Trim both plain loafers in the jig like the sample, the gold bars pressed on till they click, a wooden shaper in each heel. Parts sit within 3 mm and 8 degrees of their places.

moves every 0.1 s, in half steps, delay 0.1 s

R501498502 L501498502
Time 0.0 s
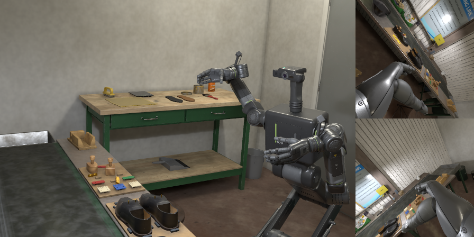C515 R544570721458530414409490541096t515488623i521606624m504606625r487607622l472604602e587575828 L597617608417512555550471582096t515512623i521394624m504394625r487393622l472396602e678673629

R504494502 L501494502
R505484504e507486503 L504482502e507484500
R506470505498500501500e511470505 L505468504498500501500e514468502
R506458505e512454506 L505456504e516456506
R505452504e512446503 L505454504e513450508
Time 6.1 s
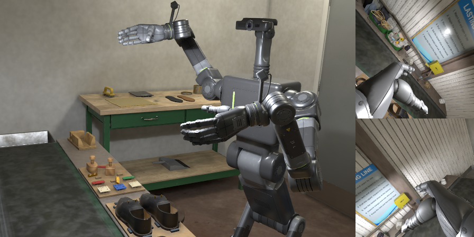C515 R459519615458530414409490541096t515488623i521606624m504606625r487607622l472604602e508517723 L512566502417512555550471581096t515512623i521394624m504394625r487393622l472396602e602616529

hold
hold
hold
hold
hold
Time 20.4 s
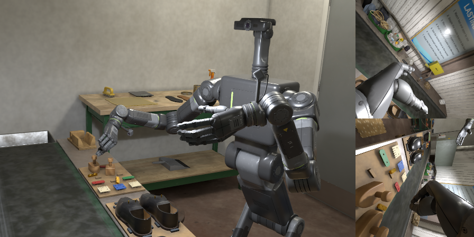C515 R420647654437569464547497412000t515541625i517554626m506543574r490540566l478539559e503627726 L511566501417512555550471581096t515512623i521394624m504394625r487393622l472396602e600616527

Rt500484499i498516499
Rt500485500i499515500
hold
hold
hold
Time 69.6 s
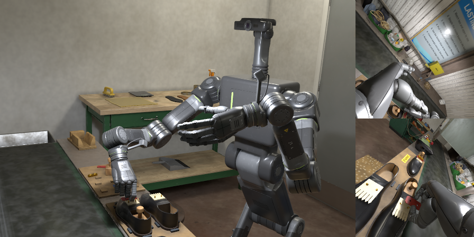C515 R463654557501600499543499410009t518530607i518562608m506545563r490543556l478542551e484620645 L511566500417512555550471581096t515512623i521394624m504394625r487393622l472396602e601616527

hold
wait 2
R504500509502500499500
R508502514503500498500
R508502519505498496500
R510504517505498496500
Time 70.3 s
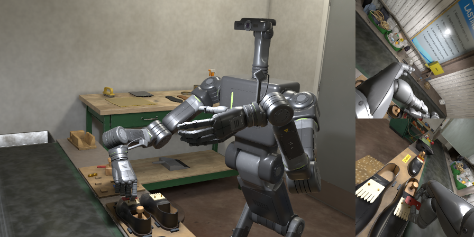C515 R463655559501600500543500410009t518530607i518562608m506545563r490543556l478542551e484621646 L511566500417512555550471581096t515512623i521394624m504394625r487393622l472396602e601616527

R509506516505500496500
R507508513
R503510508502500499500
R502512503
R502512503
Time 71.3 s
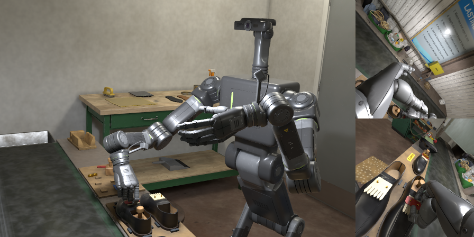C515 R465659562504600504543502410009t518530607i518562608m506545563r490543556l478542551e485623648 L511566500417512555550471581096t515512623i521394624m504394625r487393622l472396602e601616527

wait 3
Rt500503498i501496498
Rt499500500i500499500
Rt500499500i500501500
Rt500498500i500502500
Rt500497500i500503500
Rt500494500i499507500m500499504r500498504l500499503
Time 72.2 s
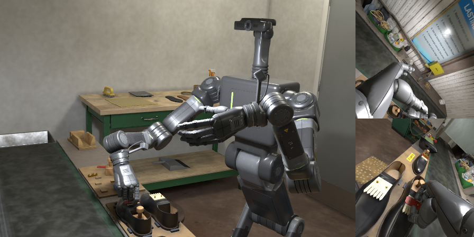C515 R465659562504600504543502410010t517529607i518563608m506545563r490543556l478542551e485623648 L511566500417512555550471581096t515512623i521394624m504394625r487393622l472396602e601616527

Rt500496499m500498507
Ri499504499m500499509r500498507l501498506
Rt500500499r500500504l500499504
Rm500501505r500500504l500500503
Rr500500502l500500502
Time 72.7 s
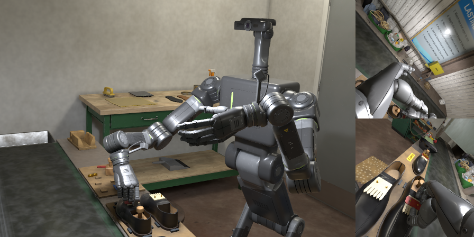C515 R465659562504600504543502410017t517524606i517569608m506543571r490541562l478540556e485623648 L511566500417512555550471581096t515512623i521394624m504394625r487393622l472396602e601616527

Rr500500502
Rr500500502
Rl501500501
R501490504r500499501
R499476506r500499501
R494464522l500499501
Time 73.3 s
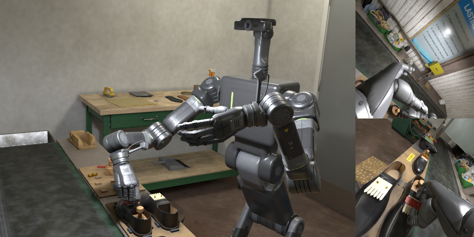C515 R465658562504600504543502410018t517524606i517569607m506544574r490541565l479540559e485622648 L511566500417512555550471581096t515512623i521394624m504394625r487393622l472396602e601616527

R482462550500504500500
R471470580500508500500
R464482597498510501500
R462488604498512501500
R461492607500512500500
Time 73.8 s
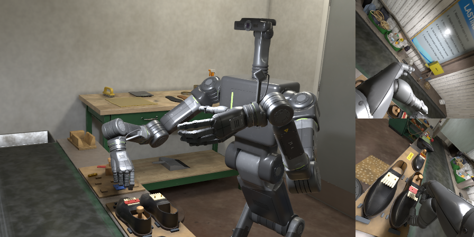C515 R459652578503600503538502408018t517524606i517569607m506544574r490540566l479539559e481624660 L511566500417512555550471581096t515512623i521394624m504394625r487393622l472396602e601616527

R463494606500512500500
R462496604500510500500
R462496604498510501500
R460494605498510501500
R463494606500512500500
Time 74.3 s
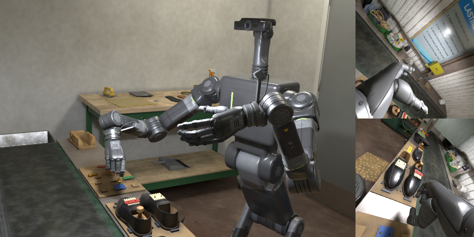C515 R448651605502600501529501404018t517524606i517569607m506544574r490540566l479539559e480625684 L511566501417512555550471581096t515512623i521394624m504394625r487393622l472396602e601616527

R462494604500512500500
R463496603500510500500
R463496603500510500500
R462494604500510500500
R462494604500512503500
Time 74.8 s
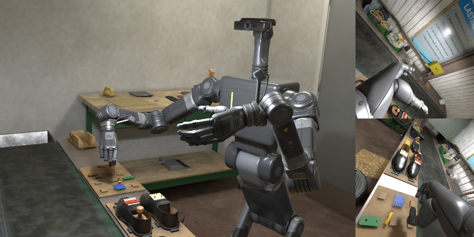C515 R438650632502600500519500402018t517524606i517569607m506544574r490540566l479539559e482622704 L511566501417512555550471581096t515512623i521394624m504394625r487393622l472396602e600616527

R463494603500512503500
R463496603501510502500
R462494604500510500500
R462494604500510500500
R464500605501512502500
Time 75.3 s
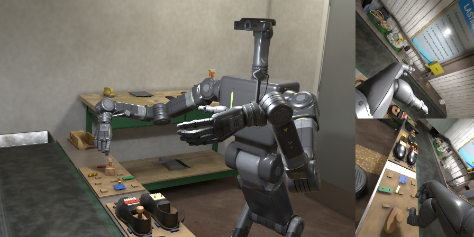C515 R428649659501600499509499400018t517524606i517569607m506544574r490540566l479539559e486615719 L510566501417512555550471581096t515512623i521394624m504394625r487393622l472396602e600616527

R465508602500514503500
R467528595500512503500
R472552581500508500500
R482570557
R491578529
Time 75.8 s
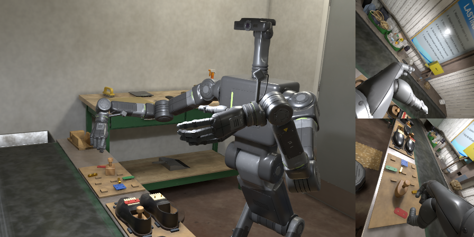C515 R419657683501600498500498400018t517524606i517569607m506544574r490540566l479539559e489613726 L511566501417512555550471581096t515512623i521394624m504394625r487393622l472396602e600616527

R499568508501500502500
R501550502
R502526499
R502508499
hold
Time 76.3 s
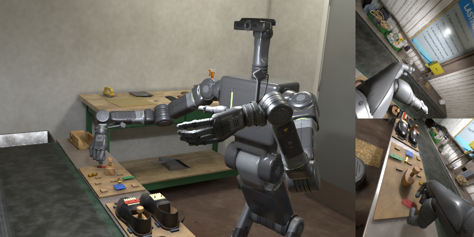C515 R418670685500600499500499400018t517524606i517569607m506544574r490540566l479539559e489617722 L510566501417512555550471581096t515512623i521394624m504394625r487393622l472396602e600616527

hold
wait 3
R505496496
hold
hold
hold
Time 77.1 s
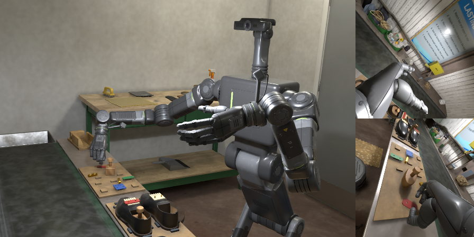C515 R418670685500600499500499400018t517524606i517569607m506544574r490540566l479539559e490617722 L510566501417512555550471581096t515512623i521394624m504394625r487393622l472396602e600616527

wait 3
R503508500
R503520500
R503526500
R503522500
R503512500
hold
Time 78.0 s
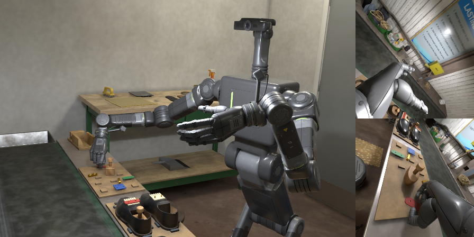C515 R418675685500600499500499400018t517524606i517569607m506544574r490540566l479539559e490619721 L510566501417512555550471581096t515512623i521394624m504394625r487393622l472396602e600616527

R502498499
hold
hold
Rt500505500i501495500
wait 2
Rt500502500i500495500
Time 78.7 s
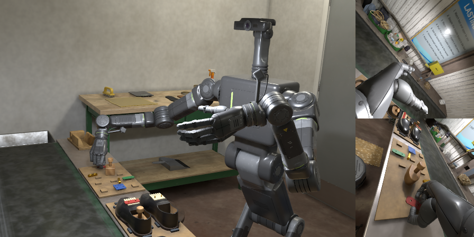C515 R418676685500600499500499400013t517527606i518566607m506544574r490540566l479539559e490619720 L510566501417512555550471581096t515512623i521394624m504394625r487393622l472396602e600616527

Ri500495500
Rt500502500
Rt500499500i500499500
Rt500502499i500498499m500500499r500500499l500500499
Rt500504498i501496498m500500497r500500497l501500497
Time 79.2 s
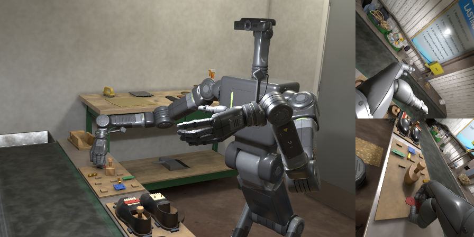C515 R418676685500600499500499400009t517529607i518562608m506544574r490540566l479539559e490619720 L510566501417512555550471581096t515512623i521394624m504394625r487393622l472396602e600616527

Rt500506497i501495497
Rm500500497r500500497
Rt500506498i501492497m500500497r500500497l501501497
Rm500500497
Rm500500497r500500497
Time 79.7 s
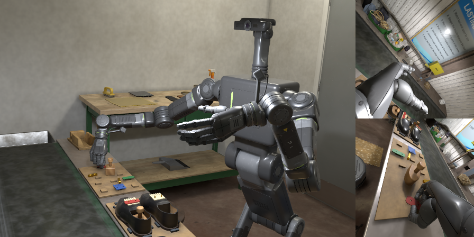C515 R418676685500600499500499400008t517530606i518563608m506544570r490540562l479539556e490619720 L510566501417512555550471581096t515512623i521394624m504394625r487393622l472396602e600616527

Rt501506497m500500497r500500497l500500498
R502496499
R503482500m500500497r500501497l500500498
R502462499
R502434499
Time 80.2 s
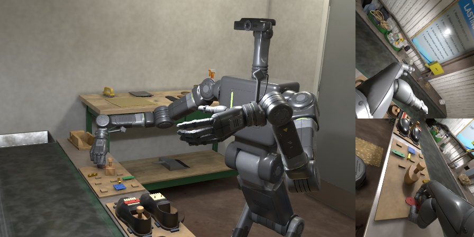C515 R418675685500600499500499400008t518530607i518562608m507544566r491540558l479540553e490619721 L510566501417512555550471581096t515512623i521394624m504394625r487393622l472396602e600616527

R505412496m500501498r499501499l500501499
R514400482
R525400462e503470528
R539418438500494500500t499506497r500502499l500501499e503480518
R549444418500488500500
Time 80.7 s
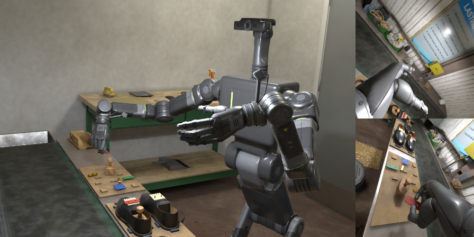C515 R420654681500600499500499400009t518530607i518562608m507545563r490541557l479541551e490613727 L510566501417512555550471581096t515512623i521394624m504394625r487393622l472396602e600616527

R555472406500488500500
R559488401499488498500
R559498401499488498500
R559500401499488498500
R559500401498488501500
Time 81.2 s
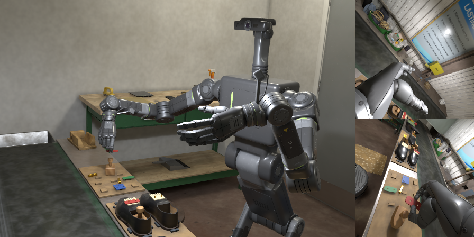C515 R434647658500600500510500400009t517530607i518562609m507545563r490543556l478542550e490614724 L510566501417512555550471581096t515512623i521394624m504394625r487393622l472396602e600616527

R559500401498490501500
R559502401498490501500
R560502402499488498500
R560500402499488498500
R561500400500488500500
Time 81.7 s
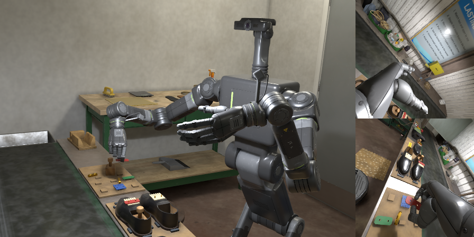C515 R449648632500600499520499402009t517530607i518562609m507545563r490543556l478542550e486621713 L510566501417512555550471581096t515512623i521394624m504394625r487393622l472396602e600616527

R559502401498490501500
R560502402498490501500
R560500402499490498500
R560500402499488498500
R559502404500488500500
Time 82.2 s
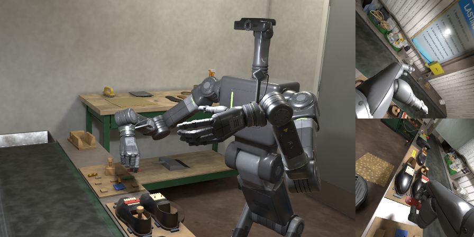C515 R464649606501600500530499404009t517530607i518562609m507545563r490543556l478542550e483627694 L511566501417512555550471581096t515512623i521394624m504394625r487393622l472396602e600616527

R559502404498488501500
R559502401498488501500
R559504404498488501500
R553506413500490500500
R546510427500492500500
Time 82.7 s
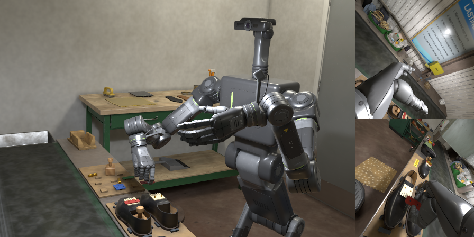C515 R479650581500600500540499408009t517530607i518562609m507545563r490543556l478542550e484630671 L511566500417512555550471581096t515512623i521394624m504394625r487393622l472396602e601616527

R531514451
R517518476497498500500
R505512494
hold
R500498503
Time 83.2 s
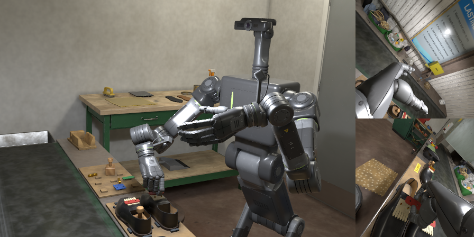C515 R486654569501600500544499410009t517530607i518562609m507545563r490543556l478542550e487631661 L511566500417512555550471581096t515512623i521394624m504394625r487393622l472396602e601616527

hold
hold
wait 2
R499498506
hold
hold
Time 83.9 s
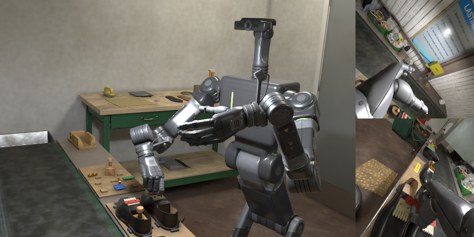C515 R486654569501600499543499410009t517530607i518562609m507545563r490543556l478542550e487631661 L511566500417512555550471581096t515512623i521394624m504394625r487393622l472396602e601616527

R500498503
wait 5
R503500508502500499500
R508502514503500498500
R510504517502500496500
R510504517502500496500
R508506514502500496500
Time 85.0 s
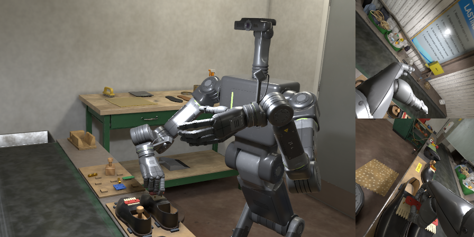C515 R486655571502600501543500410009t517530607i518562609m507545563r490543556l478542550e487632663 L511566500417512555550471581096t515512623i521394624m504394625r487393622l472396602e601616527

R505508511
R503512508502498499500
R502512503
R501512502
R501510502
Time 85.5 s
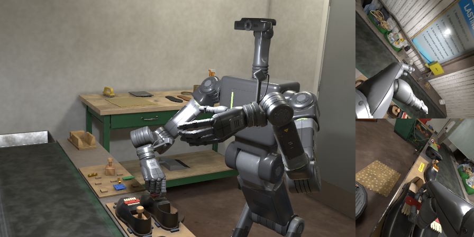C515 R488658573504600502544500410009t517530607i518562609m507545563r490543556l478542550e488633664 L511566500417512555550471581096t515512623i521394624m504394625r487393622l472396602e601616527

hold
R501502502
hold
hold
hold
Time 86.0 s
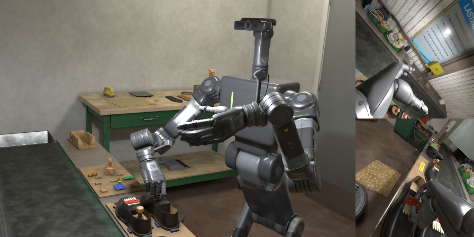C515 R488659573504600502544500410009t517530607i518562609m507545563r490543556l478542550e488633665 L511566500417512555550471581096t515512623i521394624m504394625r487393622l472396602e601616527

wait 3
Rt500503498i501496498
Rt501500500i500499500
Rt500499500i500501500
Rt500498500i500502500
Rt499497500i499503500
Rt499496500i499506500m500499504r500499504l500499503
Ri499505499m500499506
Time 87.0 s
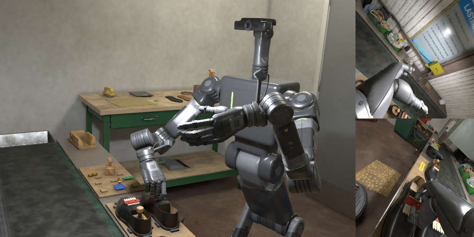C515 R488659573504600502544500410012t517527607i517564609m507545563r490543556l478542551e488633665 L511566500417512555550471581096t515512623i521394624m504394625r487393622l472396602e601616527

Rt500499499i500503499m500500507r500498507l501498506
Rm500500506l500499503
Rm500500505r500500503
Rm500499504r500500502l500500502
Rr500500502
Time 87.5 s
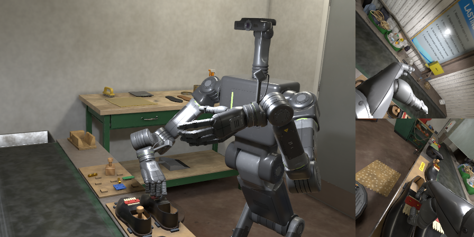C515 R488659573504600502544500410016t517526606i517568608m507544572r490541563l478540556e488633665 L511566500417512555550471581096t515512623i521394624m504394625r487393622l472396602e601616527

hold
Rr500500502l500500502
R499490506r500499501
R497474507e498498497
R484466522498500501500l501500501
R463470544496498505500
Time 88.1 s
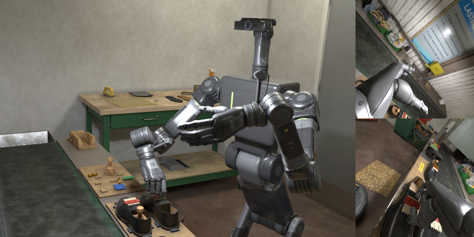C515 R487656574504600502544500410015t517526606i517568608m507543574r490540566l478539559e488633665 L511566500417512555550471581096t515512623i521394624m504394625r487393622l472396602e601616527

R442482566493496510500
R432492581491494514500
R428502589489494515500
R425506588489494515500
R424508587489494515500
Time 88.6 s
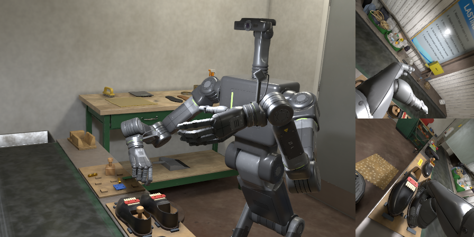C515 R471654592494600494548498412015t517526606i517568608m507543574r490540566l479539560e484631680 L511566501417512555550471581096t515512623i521394624m504394625r487393622l472396602e600616527

R424508587491494514500
R427510587491496514500
R427510587492496516500
R424510587490494517500
R424508587489494515500
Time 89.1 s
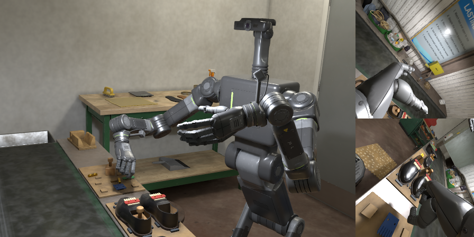C515 R451657614481597485552497415015t517526606i517568608m507543574r490540566l479539560e485626701 L511566501417512555550471581096t515512623i521394624m504394625r487393622l472396602e600616527

R426508585489494513500
R426510585489494513500
R428510584489494513500
R427510587489494515500
R427510587489494515500
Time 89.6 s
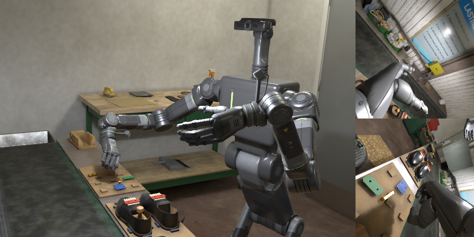C515 R431659635471592474557494418015t517526606i517568608m507543574r490540566l479539560e487622713 L510566501417512555550471581096t515512623i521394624m504394625r487393622l472396602e600616527

R427514587487494517500
R433520578489494515500
R442528566492496513500
R459532546
R482532523
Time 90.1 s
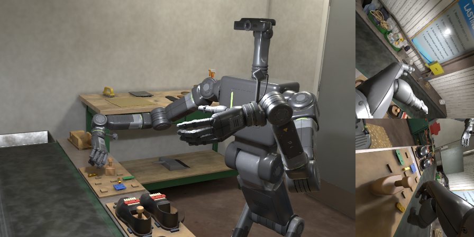C515 R413665655462585463561494421015t517526606i517568608m507543574r490540566l479539560e486620714 L510566501417512555550471581096t515512623i521394624m504394625r487393622l472396602e600616527

R497524507
R503510500501500502500
hold
hold
R503498500500500500500
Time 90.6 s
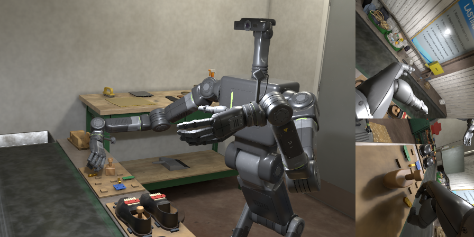C515 R411669656461585463562494421015t517526606i517568608m507543574r490540566l479539560e485621711 L510566501417512555550471581096t515512623i521394624m504394625r487393622l472396602e600616527

hold
hold
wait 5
R505496496
hold
R504496499
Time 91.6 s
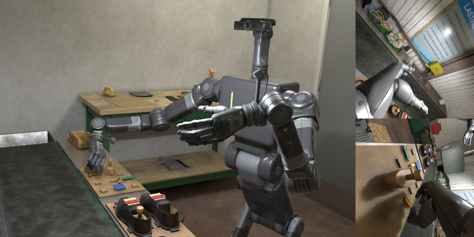C515 R411669656461585463562494421015t517526606i517568608m507543574r490540566l479539560e485621711 L510566501417512555550471581096t515512623i521394624m504394625r487393622l472396602e600616527

hold
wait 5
R503508500t500501500i500499500
R503520500t500504499i500496499m500500499r500500499l500500499
R504526499t500501500i500499500m500501500r499500500l500499500
R503522500t500503499i500497499m500500499r500500499l500500499
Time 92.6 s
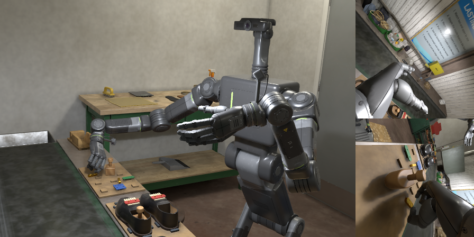C515 R412671656462585463562494421014t517527606i517567608m507543574r490540566l479539559e485622711 L510566501417512555550471581096t515512623i521394624m504394625r487393622l472396602e600616527

R503512500t500499500i500499500m500500501r500500501l500500501
Ri500500501
Rt500499501i500501501
R503498500
hold
Rt500505500i500495500
hold
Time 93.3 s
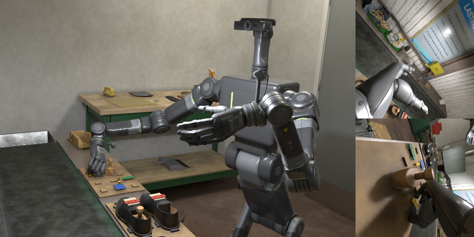C515 R412675656461585463562494421012t517528606i517566608m507543574r490540566l479539560e485623709 L510566501417512555550471581096t515512623i521394624m504394625r487393622l472396602e600616527

Ri501495500
Ri501494500
Ri501495500
Rt500502500i500495500
Rt501499500i500499499
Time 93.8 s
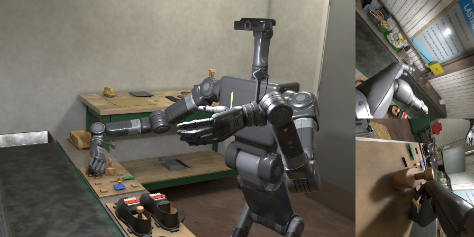C515 R412675656462585463562494421004t517532606i518559608m507543574r490540566l479539560e485623709 L510566501417512555550471581096t515512623i521394624m504394625r487393622l472396602e600616527

Rt501502498i500497497m500500498r500500498l500500498
Rt501504497i501495496m500500497r500500497
Rt501505497m500500497l501500497
Rt500506498i501494498m500500497r500500497l501501497
Rm500500497r500500497
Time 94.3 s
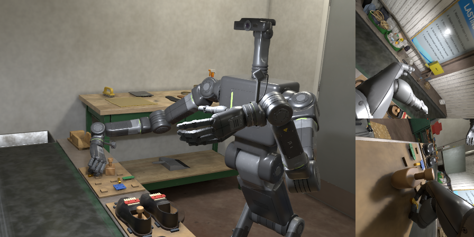C515 R412675656462585463562494421003t518533606i518558607m507543572r490540564l479539558e485623709 L510566501417512555550471581096t515512623i521394624m504394625r487393622l472396602e600616527

Rm500500497r500500497l501500498
Rt500504498m500500497r500500497l500500498
Rt500502498i501496498m500500497l500500498
R503496500t500501499i501497499m500500497r500501498l500500498
R503482500m500501498l500501499
R505464496m500501500r500502500
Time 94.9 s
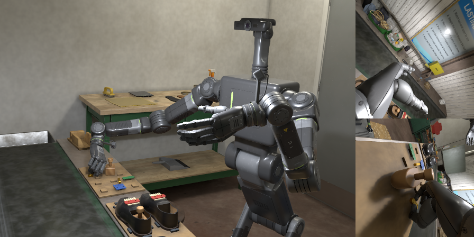C515 R412675656462585463562494421003t518533606i519558608m507543566r490540559l479540554e485623710 L510566501417512555550471581096t515512623i521394624m504394625r487393622l472396602e600616527

R519446479i500497498
R540440459500502500500
R559448438500504500500
R571460424500506500500
R578472417498506501500t500502498
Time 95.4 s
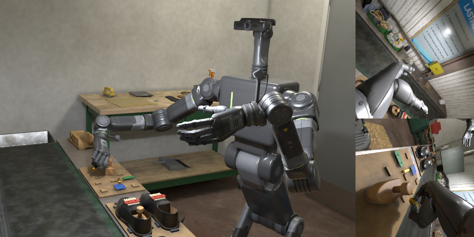C515 R418664649461585464560494420003t518533606i518558608m507544566r490542559l479541553e489622716 L510566501417512555550471581096t515512623i521394624m504394625r487393622l472396602e600616527

R580478416498506501500
R580480416
R580480416499504498500i501496498
R581482414499506498500
R581482414500506500500
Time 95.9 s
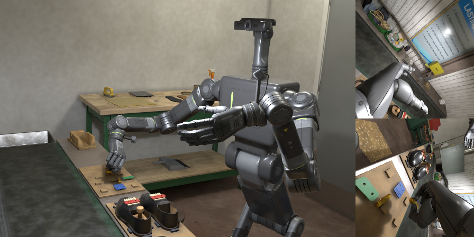C515 R438658627459585466556495418003t518533606i518558608m507544566r490542559l479541553e494626717 L511566501417512555550471581096t515512623i521394624m504394625r487393622l472396602e600616527

R580482416498506501500
R579480414498506501500
R580482416499506498500
R580480416499506498500
R580482416e510538424
